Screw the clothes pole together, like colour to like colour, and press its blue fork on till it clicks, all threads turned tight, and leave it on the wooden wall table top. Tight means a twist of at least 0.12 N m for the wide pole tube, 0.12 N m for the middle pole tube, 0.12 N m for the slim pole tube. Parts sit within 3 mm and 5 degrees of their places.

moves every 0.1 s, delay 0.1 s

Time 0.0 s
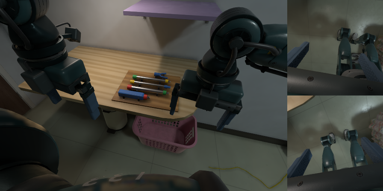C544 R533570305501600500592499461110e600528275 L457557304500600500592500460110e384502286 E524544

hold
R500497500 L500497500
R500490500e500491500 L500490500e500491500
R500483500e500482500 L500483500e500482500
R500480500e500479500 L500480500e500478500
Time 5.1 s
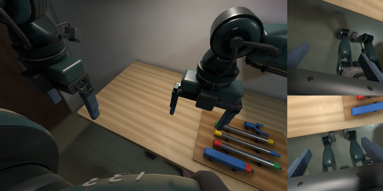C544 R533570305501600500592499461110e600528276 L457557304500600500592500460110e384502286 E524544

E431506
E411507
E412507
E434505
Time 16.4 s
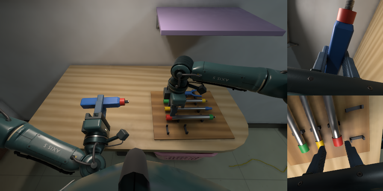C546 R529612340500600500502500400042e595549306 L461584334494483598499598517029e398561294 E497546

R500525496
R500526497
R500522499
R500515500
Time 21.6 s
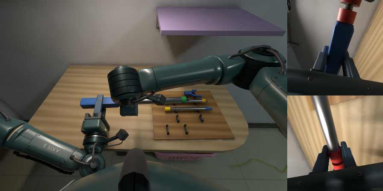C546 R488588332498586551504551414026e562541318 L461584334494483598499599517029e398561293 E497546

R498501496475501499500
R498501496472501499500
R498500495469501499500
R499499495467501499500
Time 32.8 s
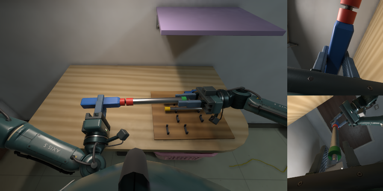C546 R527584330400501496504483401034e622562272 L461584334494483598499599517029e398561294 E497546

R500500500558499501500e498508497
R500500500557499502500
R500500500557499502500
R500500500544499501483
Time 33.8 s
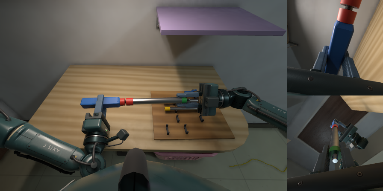C546 R528584331400502496504584446023e620570269 L461584334494483598499599517029e398561294 E497546

R500500500464501499500
R500500500448501499500e504487505
R500500500443501499500
R500500500442501498500
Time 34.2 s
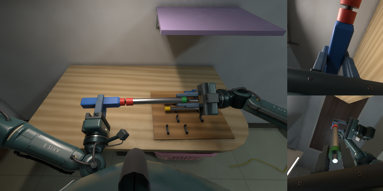C546 R527584330400502496505552414023e620567270 L461584334494483598499599517029e398561294 E497546

R500500500442501498500
R500500500443502498500
R499500500443502498500e502488505
R499500500443502498500
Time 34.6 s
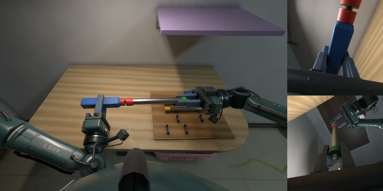C546 R527584330400502495504468405023e621562272 L461584334494483598499599517029e398561294 E497546

R500500500443502498500
R500501500442502498500
R500500500442501498500
R500500500443501498500
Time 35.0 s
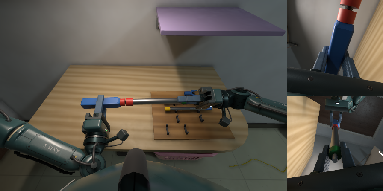C546 R527584330400501496500407463023e622558274 L461584334494483598499599517029e398561293 E497546

R500500500443501498500e501488506
R499500500442501498500
R499500500442501498500
R500500500443501498500
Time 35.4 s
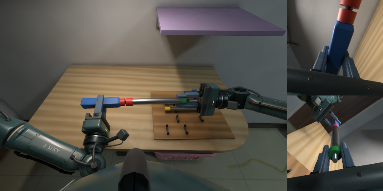C546 R527584331400501496497412547023e622554276 L461584334494483598499599517029e398561294 E497546

R500500500443501498500
R500500500442501498500
R499500500442501498500
R499500500443501498500e499489506
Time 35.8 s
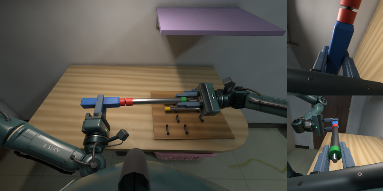C546 R527584330400501496495478598023e622551278 L461584334494483598499599517029e398561294 E497546

R500500500443502498500
R500500500442502498500
R500501500442501498500
R499501500443501498500
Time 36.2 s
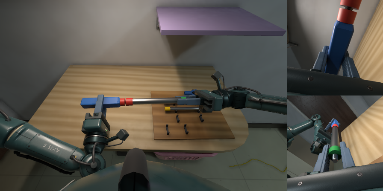C546 R527584330400501496497560580023e622547280 L461584334494483598499599517029e398561294 E497546

R499500500443501498500
R499500500442501497500e498487506
R500500500442501497500
R500501500456501498500
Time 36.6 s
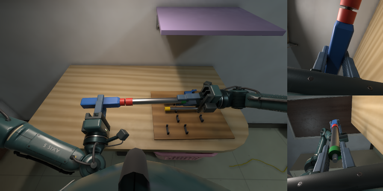C546 R527584331400501496501600505023e621543282 L461584334494483598499599517029e398561294 E497546

R500501500479501499500
hold
hold
R500500500500500499511
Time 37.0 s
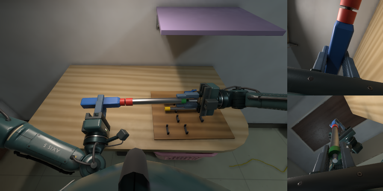C546 R527584331400501496502594466023e620541283 L461584334494483598499599517029e398561294 E497546

hold
hold
hold
R499500500504500500500
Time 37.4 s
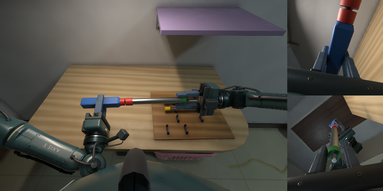C546 R527584331400502496503594465034e620541283 L461583334494483598499599517029e398561294 E497546

R499500500524499501500
R500500500546499502500
R501500500555499502500
R501500500557499502500
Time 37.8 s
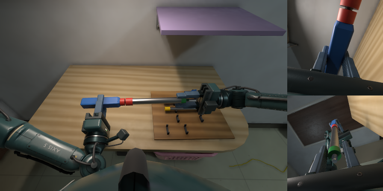C546 R527584331400501496501600500034e621543282 L461584334494483598499599517029e398561294 E497546

R500500500558499502500e501505497
R500500500558499501500
R500499500557499501500
R500500499557499502500
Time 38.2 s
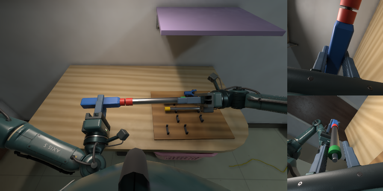C546 R527584331400502496498565576034e621546280 L461584334494483598499599517029e398561294 E497546

R500500500557499502500
R500500500557499502500
R500500500558499501500
R500500500558499501500
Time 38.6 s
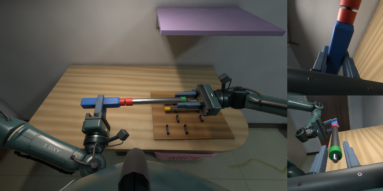C546 R527584330400501496496484599034e622551278 L461584334494483598499599517029e398561294 E497546

R500500500557499502500e500506497
R500500500557499502500
R500500500558499502500
R500500500558499502500
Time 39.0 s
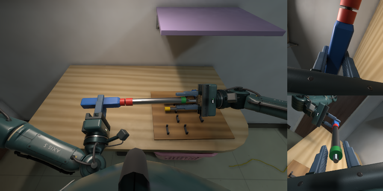C546 R527584331400502496497415552034e622554276 L461584334494483598499599517029e398561294 E497546

R500500500557499502500
R500500500557499501500e500506497
R500500500557499501500
R500499500558499502500
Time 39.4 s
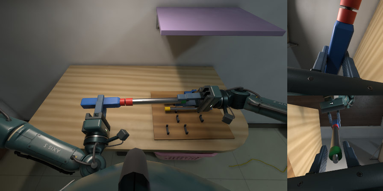C546 R527584330400502496500405468034e622558274 L461584334494483598499599517029e398561294 E497546

R500500499558499502500
R500500500557499502500
R500500500557499502500e498508497
R500500500557499502500
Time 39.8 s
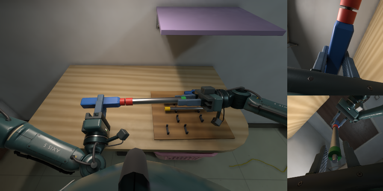C546 R527584330400502496503463407034e621562272 L461583334494483598499599517029e398561294 E497546

R500500500557499501500
R500500500558499501500
R500500500558499502500
R500500500553499502483e497510496
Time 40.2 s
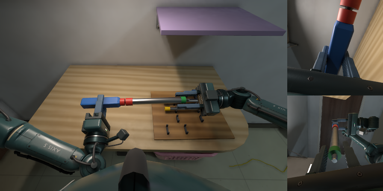C546 R527584331400502496504547412034e620567270 L461584334494483598499599517029e398561294 E497546

R500500500533499501500
R500500500512500500500
hold
R500500500496500500500
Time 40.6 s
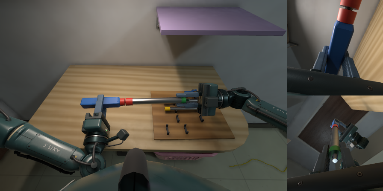C546 R527584330400501496503584446023e620569269 L461584334494483598499599517029e398561294 E497546

R500500500476500499493
R500500500454501498500
R500500500444501498500
R499500500443501498500
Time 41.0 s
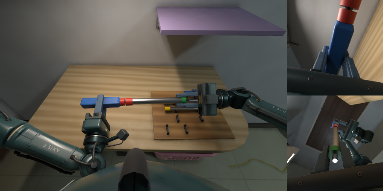C546 R527584330400502496504560420023e620568270 L461584334494483598499599517029e398561294 E497546

R499500500443501499500e503487506
R500500500442501499500
R500500500442501498500
R500500500443501498500
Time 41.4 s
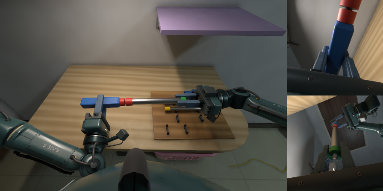C546 R527584331400501496504478402023e621563272 L461584334494483598499599517029e398561294 E497546

R500500500443501498500
R499500500442501498500
R499500500442502498500e501489505
R500500500443502498500
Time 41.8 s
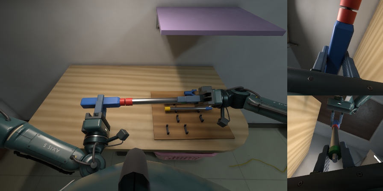C546 R527584331400501495501412453023e622559274 L461584334494483598499599517029e398561294 E497546

R500500500443501498500
R500501500442501498500
R499500500442501498500
R499500500443501498500e500489506
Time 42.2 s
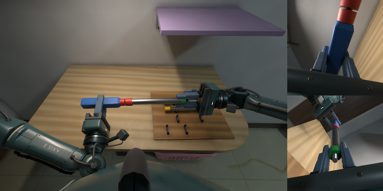C546 R527584331400501496497407537023e622555276 L461584334494483598499599517029e398561293 E497546

R499500500443501498500
R500500500443501498500
R500500500442501498500
R500500500442501498500
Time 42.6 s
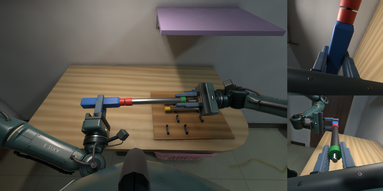C546 R527584331400501496495468594023e622551278 L461584334494483598499599517029e398561293 E497546

R499500500443502498500
R499500500443502498500
R500500500442501498500e499489505
R500500500442501498500
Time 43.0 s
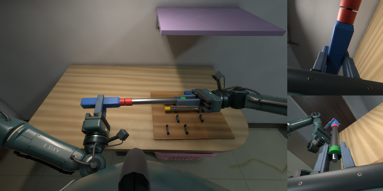C546 R527584330400501496497551586023e622548280 L461584334494483598499599517029e398561294 E497546

R499500500443501498500
R499501500443501498500
R500500500442502498500e498487506
R500500500446502498500
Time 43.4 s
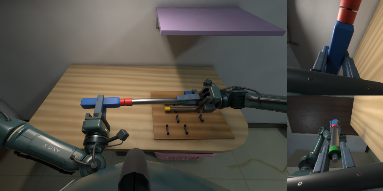C546 R527584330400501495500599517023e621544282 L461584334494483598499599517029e398561293 E497546

R499500500467501498500
R499501500488500499500
R500501500
hold
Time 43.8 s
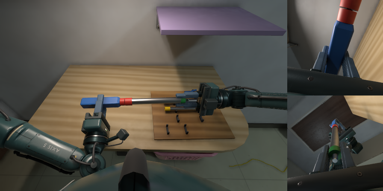C546 R527583331400501496502594466023e620541284 L461583334494483598499599517029e398561294 E497546

R500500500500500499511
hold
hold
hold
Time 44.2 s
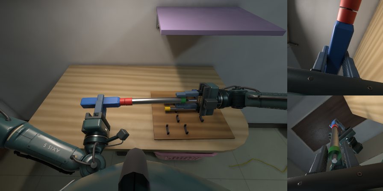C546 R527584331400502496503594465034e620540284 L461583334494483598499599517029e398561294 E497546

R500500500505500500500
R500500500525499501500
R500500499545499502500
R500500500555499502500
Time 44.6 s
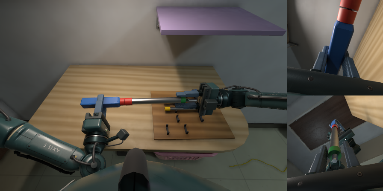C546 R527584331400502496502598481034e620541283 L461583334494483598499599517029e398561294 E497546

R500500500557499501500
R500500500558499501500
R500500500558499502500
R500500500557499502500e501507496
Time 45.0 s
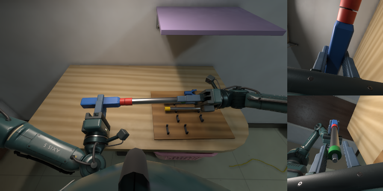C546 R527584330400502496499580560034e621546281 L461583334494483598499599517029e398561294 E497546

R500500500557499502500
R500500500558499501500
R500500500558499501500
R500499500557499502500
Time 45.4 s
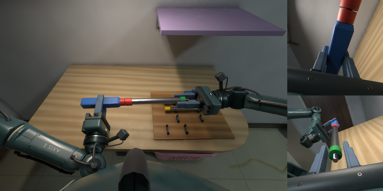C546 R527584331400502496496505600034e622550279 L461584334494483598499599517029e398561294 E497546

R500500500557499502500e500506497
R500500500557499501500
R500500500557499501500
R500500500558499502500
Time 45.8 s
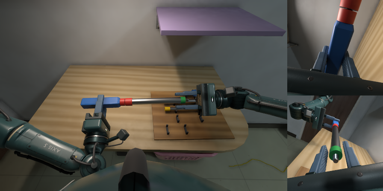C546 R527584331400502496496428569034e622553277 L461584334494483598499599517029e398561294 E497546

R500500500558499502500
R500500500557499502500
R500500500557499502500e500506497
R500500500557499501500
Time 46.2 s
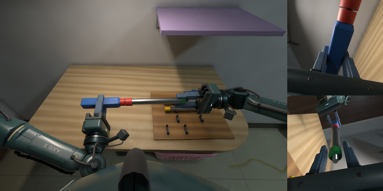C546 R527584331400502496499401489034e622558275 L461584334494483598499599517029e398561294 E497546

R500499500558499501500
R500500499558499502500
R500500499557499502500
R500500500557499502500
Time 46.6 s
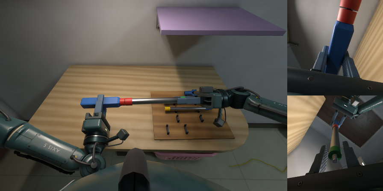C546 R527584330400502496502444417034e622561273 L461583334494483598499599517029e398561294 E497546

R500500500558499501500e498508497
R500500500557499501500
R500499500557499502500
R500500500557499502500
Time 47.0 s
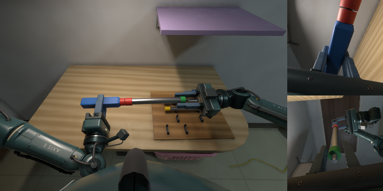C546 R527584330400502496504526404034e621565271 L461583334494483598499599517029e398561294 E497546

R500500500554499501466e496510496
R500500500534499501500
R500500500512500500500
hold
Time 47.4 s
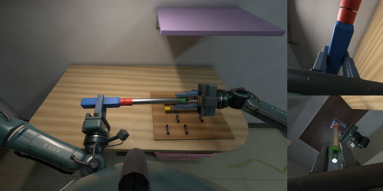C546 R527584330400501496504583445024e619570269 L461584334494483598499599517029e398561294 E497546

R500500500496500500500
R500500500476500499500
R500500500454501499500
R500500500445501499500
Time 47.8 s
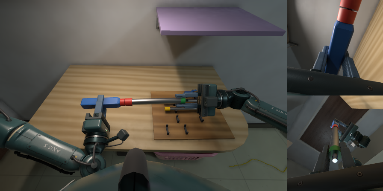C546 R527584330400502496504575434023e619569269 L461584334494483598499599517029e398561294 E497546

R499500500443501498500e504487506
R499500500443501498500
R500500500443501499500
R500500500443501499500
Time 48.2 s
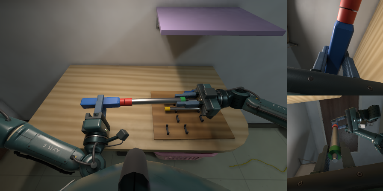C546 R527584330400502496504501400023e621564272 L461584334494483598499599517029e398561293 E497546

R500500500443501498500e502488505
R499500500443501498500
R499500500443502498500
R500500500443502498500
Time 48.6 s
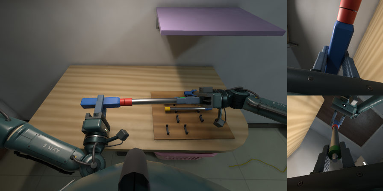C546 R527584330400501495502425434023e622560274 L461584334494483598499599517029e398561294 E497546

R500500500443501498500
R499500500443501498500
R499500500443501498500e501489505
R499500500443501498500
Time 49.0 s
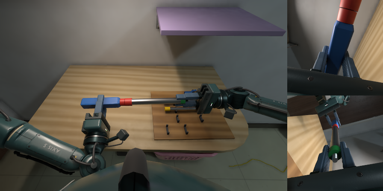C546 R527584330400501496498401514023e622557275 L461584334494483598499599517029e398561293 E497546

R500500500443501498500
R500500500443502498500
R499500500443501498500
R499500500443501498500e499490506
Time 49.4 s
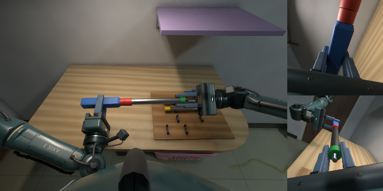C546 R527584330400501496496446584023e622553277 L461584334494483598499599517029e398561293 E497546

R499500500443501498500
R500500500443501498500
R500501500443501498500
R499501500443502498500
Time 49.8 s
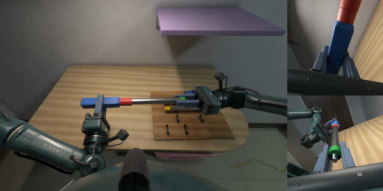C546 R526584330400501496496528596023e622549280 L461584334494483598499599517029e398561294 E497546

R499500500443502498500e499489505
R499500500443501498500
R500500500443501498500
R500500500443501497500
